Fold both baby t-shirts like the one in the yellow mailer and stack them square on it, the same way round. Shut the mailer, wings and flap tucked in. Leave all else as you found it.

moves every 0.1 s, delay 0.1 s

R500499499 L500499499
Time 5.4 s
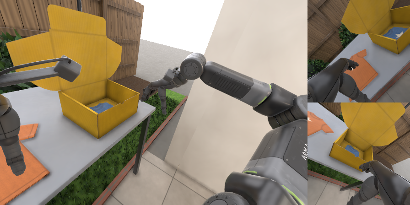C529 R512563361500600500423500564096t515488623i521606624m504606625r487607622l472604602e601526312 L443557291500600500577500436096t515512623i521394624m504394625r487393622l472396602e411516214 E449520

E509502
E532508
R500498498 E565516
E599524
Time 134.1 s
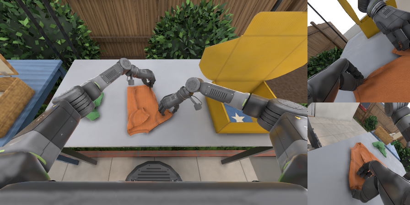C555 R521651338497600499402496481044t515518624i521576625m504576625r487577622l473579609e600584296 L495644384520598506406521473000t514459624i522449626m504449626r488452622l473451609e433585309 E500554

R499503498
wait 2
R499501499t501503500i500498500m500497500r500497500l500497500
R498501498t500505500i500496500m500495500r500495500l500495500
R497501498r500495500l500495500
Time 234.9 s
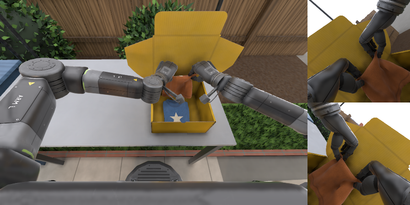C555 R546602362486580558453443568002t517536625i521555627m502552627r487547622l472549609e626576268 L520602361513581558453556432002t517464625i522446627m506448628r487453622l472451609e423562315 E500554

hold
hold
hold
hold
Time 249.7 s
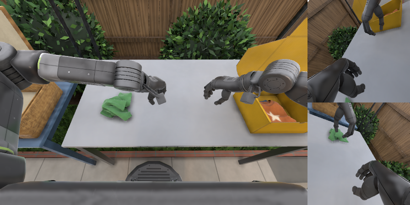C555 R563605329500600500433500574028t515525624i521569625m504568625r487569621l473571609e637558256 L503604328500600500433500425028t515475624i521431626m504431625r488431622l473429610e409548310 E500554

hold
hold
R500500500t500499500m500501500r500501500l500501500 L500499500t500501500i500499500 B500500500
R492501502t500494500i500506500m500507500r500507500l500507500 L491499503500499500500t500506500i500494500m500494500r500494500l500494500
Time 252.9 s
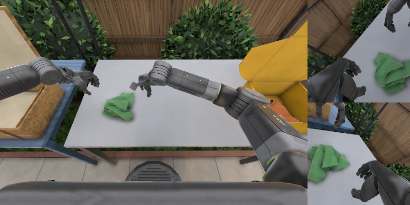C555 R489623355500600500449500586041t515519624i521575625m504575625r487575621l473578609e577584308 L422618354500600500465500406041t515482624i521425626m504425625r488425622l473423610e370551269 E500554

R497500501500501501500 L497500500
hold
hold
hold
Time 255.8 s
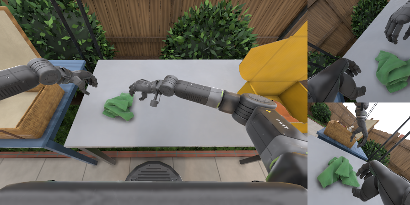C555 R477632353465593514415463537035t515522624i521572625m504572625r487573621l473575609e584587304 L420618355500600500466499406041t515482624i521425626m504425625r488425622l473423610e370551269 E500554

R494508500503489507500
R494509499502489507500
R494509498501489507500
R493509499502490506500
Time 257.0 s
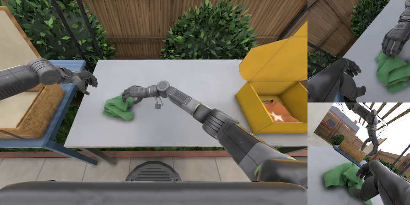C555 R465644353443582501418443503035t515522624i521572625m504572625r487573621l473575609e562603298 L420618355500600500466499406041t515482624i521425626m504425625r488425622l473423610e370551269 E500554

R496501499
L502498499
hold
hold
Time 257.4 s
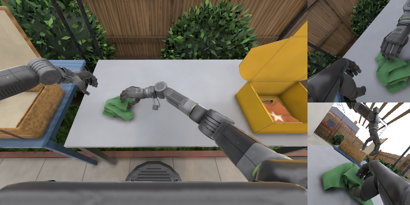C555 R461646353442582502418442503035t515522624i521572625m504572625r487573621l473575609e558603298 L420618355500600500466499406041t515482624i521425626m504425625r488425622l473423610e370551269 E500554

R501499499
Rt500501500i500499500m500499500r500499500
Rt500504500i500495500m500496500r500495500l500496500
R501499500
Rt500504500i500495500m500496500r500495500l500496500
Rt500504500i500495500m500496500r500495500l500495500
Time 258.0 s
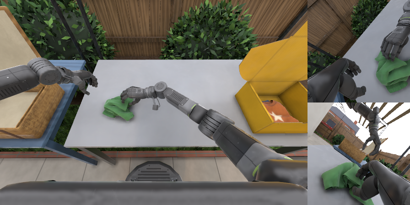C555 R461646353442582502418442503028t515525624i521567625m504568625r487568621l473571609e558603298 L420618355500600500466499406041t515482624i521425626m504425625r488425622l473423610e370551269 E500554

Ri500495500m500496500r500495500
Rt500504500i500495500m500496500r500495500l500495500
Rt500504500i500495500m500495500r500495500l500495500
Rt500504500i500495500r500495500l500494500
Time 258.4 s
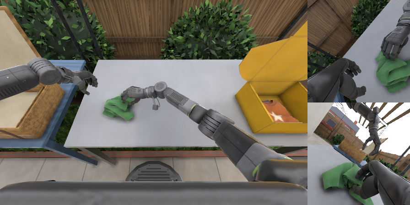C555 R461646353442582502418442503019t515529624i521562625m504564625r487562621l473566610e558603298 L420618355500600500466499406041t515482624i521425626m504425625r488425622l473423610e370551269 E500554

Rt500504500i500495500m500495500r500495500l500494500
Rt500504500i500495500m500495500r500495500l500494500
Rt500504500i500495500m500495500r500495500l500494500
Rt500504500i500494500m500495500r500495500l500494500
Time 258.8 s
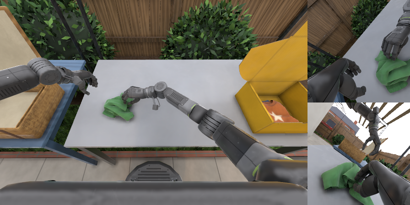C555 R461646353442582502418442503008t515534624i521556626m504558625r487556622l472559610e558603298 L420618355500600500466499406041t515482624i521425626m504425625r488425622l473423610e370551269 E500554

Rt499504500i500494500m500495500r500495500l500494500
Rt499504500i500494499m500495500r500495500l500494500
Rt500505500i500494498m500495500r500495500l500495500
Rt500506500m500495500
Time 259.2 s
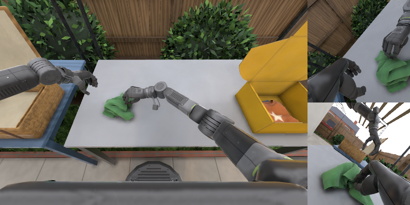C555 R461646353442582502418442503000t515536625i522551626m504552625r487550622l472551610e558603298 L420618355500600500466499406041t515482624i521425626m504425625r488425622l473423610e370551269 E500554

Rt500507500m500495500
Rt500509499
Rt502514495i498493498m500497498
Rt503527489i498487495m501493496
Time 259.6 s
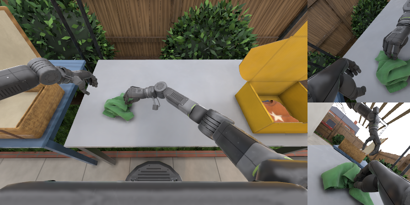C555 R461646353442582502418442503000t514538626i522550626m504549627r487547622l472549610e558603298 L420618355500600500466499406041t515482624i521425626m504425625r488425622l473423610e370551269 E500554

Rt505537481i497480491m501490494
hold
R500499499
Rt506533483m503490495
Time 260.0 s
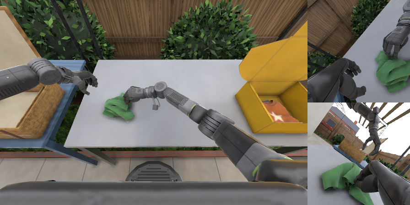C555 R461646353442582502418442503000t513543624i521547624m502549626r487547622l472549610e558603298 L420618355500600500466499406041t515482624i521425626m504425625r488425622l473423610e370551269 E500554

R500499499
R500499499
hold
R500499499
hold
R500499499
R500499500
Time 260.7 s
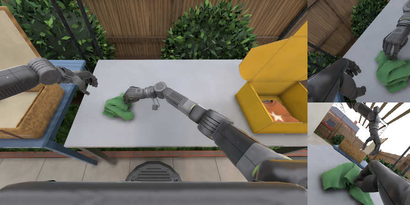C555 R461646353442582502418442503000t512543624i521547624m502549626r487547622l472549610e557603298 L420618355500600500466499406041t515482624i521425626m504425625r488425622l473423610e370551269 E500554

R500499500
R500499499
R500499499
R500499499
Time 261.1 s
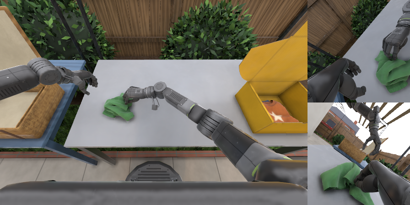C555 R460647353442582502418442503000t512543624i521547624m502549626r487547622l472549610e557603298 L420618355500600500466499406041t515482624i521425626m504425625r488425622l473423610e370551269 E500554

hold
hold
R501492499
R502485500e509493506
R504479500
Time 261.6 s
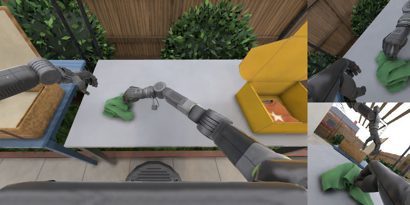C555 R460646353442582502418442503000t512543624i521547624m502549626r487547622l472549610e557603298 L420618355500600500466499406041t515482624i521425626m504425625r488425622l473423610e370551269 E500554

R505478500
R505477500500501500500
R506476500500502500500
R507476500500503500500
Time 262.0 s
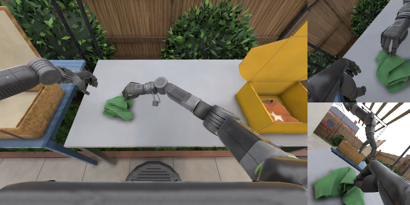C555 R462637354442582502418442503000t512543624i521547624m502549626r487547622l472549610e563600301 L420618355500600500466499406041t515482624i521425626m504425625r488425622l473423610e370551269 E500554

R508477502500503500500
R508480502500503500500
R508484501500503500500
R505490500
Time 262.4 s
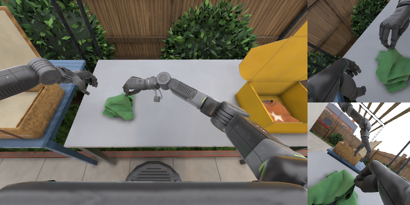C555 R464628355443582505418443507000t512543624i521547624m502549626r487547622l472549610e569596302 L420618355500600500466499406041t515482624i521425626m504425625r488425622l473423610e370551269 E500554

hold
hold
hold
hold
hold
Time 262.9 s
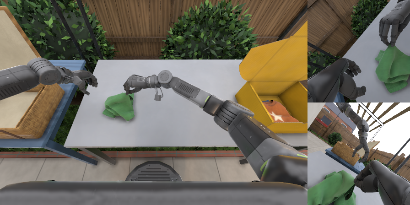C555 R465626355443582506418443508000t512543624i521547624m502549626r487547622l472549610e571595303 L420618355500600500466499406041t515482624i521425626m504425625r488425622l473423610e370551269 E500554

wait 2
R503491500500502500500 L501497500502503499500
R505483500500503501500 L502495501503505498500
R506478500500503501500e513487506 L502493502504507498500
R506478499500503500500 L502493502504507498500
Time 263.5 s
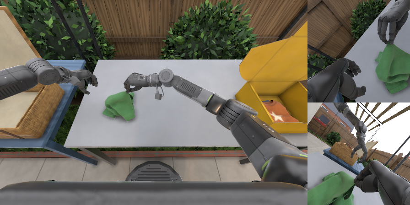C555 R467622355443582507419442510000t512543624i521547624m502549626r487547622l472549610e573594303 L420617355502600502462503408041t515482624i521425626m504425625r488425622l473423610e369551268 E500554

R507477501500504500500 L501493502504507498500
R508476501500504501500 L501493502504507498500
R509475501500503501500 L502493503504508498500
R510474500500503501500 L503493503505508497500
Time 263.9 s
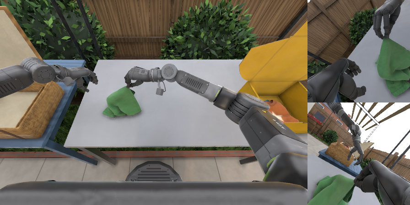C555 R469613356443581510420442514000t512543624i521547624m502549626r487547622l472549610e579588305 L421615357504600507453508412041t515482624i521425626m504425625r488425622l473423610e369551267 E500554

R510472501500504501500 L503492503505509497500
R512471502500504500500e516476505 L503492503505509497500
R513469501500504500500 L504491503505510497500
R514468501500505501500 L503492503505510497500
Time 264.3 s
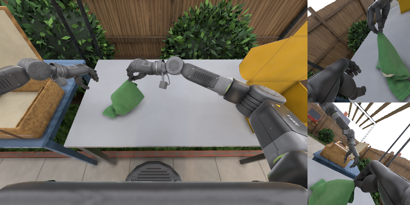C555 R473602357443581513421441518000t512543624i521547624m502549626r487547622l472549610e585580307 L422612359510599513443517420041t515482624i521425626m504425625r488425622l473423610e368552266 E500554

R516466502500506501500 L503491503506510495500
R519464503501506501500 L504491503506510494500
R521463503501507501500e520468498 L504491504506510494500
R523462504500507501500e521467496 L505491504506510494500
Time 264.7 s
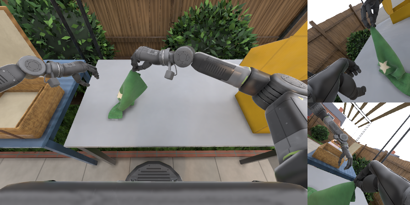C555 R480587358443580519424440525000t512543624i521547624m502549626r487547622l472549610e593569307 L423608361520596520432528432041t515482624i521425626m504425625r488425622l473423610e368554266 E500554

R524461504500507501500 L505490504506509493500
R525462504500507501500i498484492 L506491504506510493500
R524464504501507501500 L506491504506510493500
R524466505501507501500 L506492504506510493500
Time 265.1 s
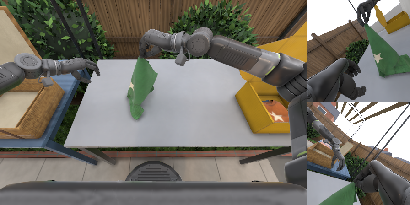C555 R490571361444579525428439533000t512543624i521547624m502549626r487547622l472549610e601557305 L425605363533591524427540445041t515482624i521425626m504425625r488425622l473423610e369557267 E500554

R522469504500507501500 L506493504505508494500
R520471503500506501500 L506493504504507494500
R518473503501506501500 L506493504503506494500
R517475503501506501500 L506495504503506494500
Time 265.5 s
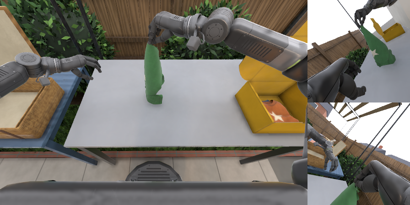C555 R499559363446578531432438539000t512544624i521547624m502549626r487547622l472549610e607550301 L428602365544586525426551457041t515482624i521425626m504425625r488425622l473423610e371561271 E500554

R517477503500505501500e508487493 L507495504503505495500
R516477503501505501500 L506495503503505495500e507512508
R516480503501505500500 L506495503502505495500e508513508
R514481502501505500500 L506496503502505495500e508512508
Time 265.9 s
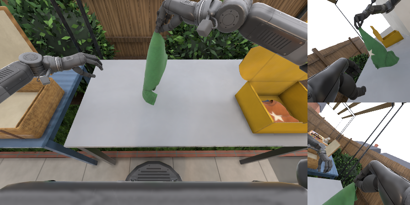C555 R504550365447578535436437543000t512544624i521547624m502549626r487547622l472549610e611544298 L430600367552582525427558464041t515482624i521425626m504425625r488425622l473423610e374565274 E500554

R513483502500505501500 L507496503502504495500e507511508
R513484502500504501500 L506496502502504496500e507510508
R513484502500504501500 L506496502502504496500e508510508
R511485501501504500500 L506497502502504496500e508508507
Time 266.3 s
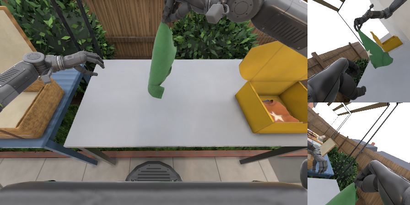C555 R510543367449577539439436547000t512544624i521547624m502550626r487547622l472549610e613541296 L433599369559577524429564470041t515482624i521425626m504425625r488425622l473423610e377570277 E500554

R507491500 L504498501e506507506
L502498500501501499500e502502501
hold
R501499499 L500499499
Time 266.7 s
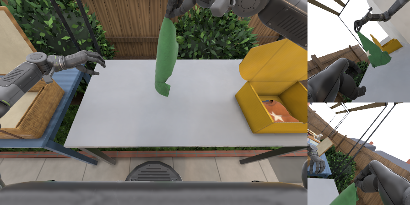C555 R513540367451577541441436549000t512544624i521547624m502550626r487547622l472549610e614540294 L434598370563574523430567474041t515482624i521425626m504425625r488425622l473423610e379573279 E500554

hold
hold
hold
hold
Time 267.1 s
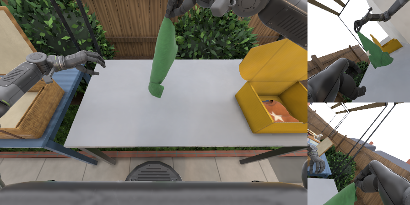C555 R513540367451577541441436549000t512544624i521547624m502550626r487547622l472549610e614540294 L434598370563574523430567474041t515482624i521425626m504425625r488425622l473423610e379572279 E500554

hold
hold
hold
hold
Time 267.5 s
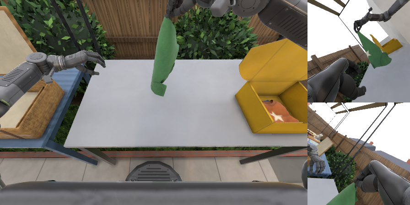C555 R513540367451577541441436549000t512544624i521547624m502550626r487547622l472549610e614540294 L434598370563574523430567474041t515482624i521425626m504425625r488425622l473423610e379572279 E500554

hold
hold
hold
hold
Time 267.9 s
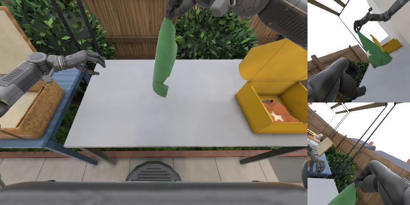C555 R513540367451577541441436549000t512544624i521547624m502550626r487547622l472549610e614540294 L434598370563574523430567474041t515482624i521425626m504425625r488425622l473423610e379572279 E500554

hold
hold
hold
hold
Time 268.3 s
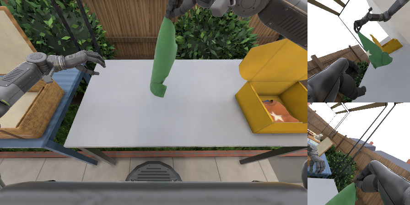C555 R513540367451577541441436549000t512544624i521547624m502550626r487547622l472549610e614540294 L434598370563574523430567474041t515482624i521425626m504425625r488425622l473423610e379572279 E500554

hold
hold
hold
hold
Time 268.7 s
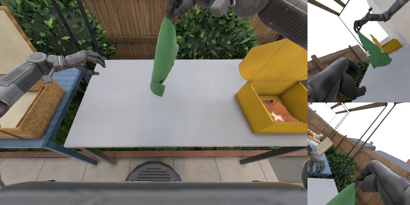C555 R513540367451577541441436549000t512544624i521547624m502550626r487547622l472549610e614540294 L434598370563574523430567474041t515482624i521425626m504425625r488425622l473423610e379572279 E500554

hold
hold
hold
hold
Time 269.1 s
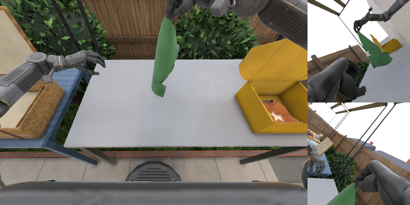C555 R513540367451577541441436549000t512544624i521547624m502550626r487547622l472549610e614540294 L434598370563574523430567474041t515482624i521425626m504425625r488425622l473423610e379572279 E500554

hold
hold
hold
hold
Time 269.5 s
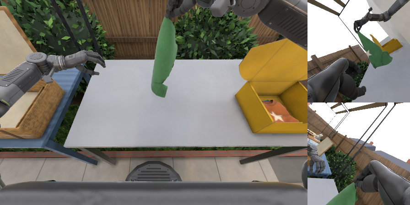C555 R513540367451577541441436549000t512544624i521547624m502550626r487547622l472549610e614540294 L434598370563574523430567474041t515482624i521425626m504425625r488425622l473423610e379572279 E500554

hold
hold
hold
hold
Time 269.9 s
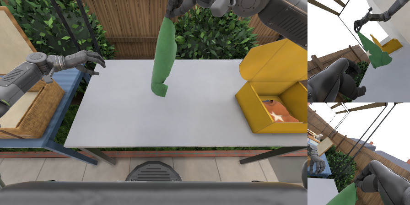C555 R513540367451577541441436549000t512544624i521547624m502550626r487547622l472549610e614540294 L434598370563574523430567474041t515482624i521425626m504425625r488425622l473423610e379572279 E500554

hold
hold
hold
hold
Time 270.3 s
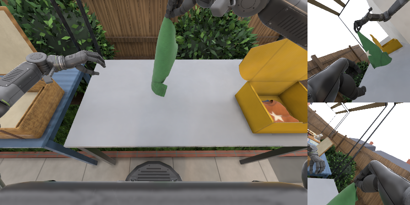C555 R513540367451577541441436549000t512544624i521547624m502550626r487547622l472549610e614540294 L434598370563574523430567474041t515482624i521425626m504425625r488425622l473423610e379572279 E500554

hold
hold
hold
hold
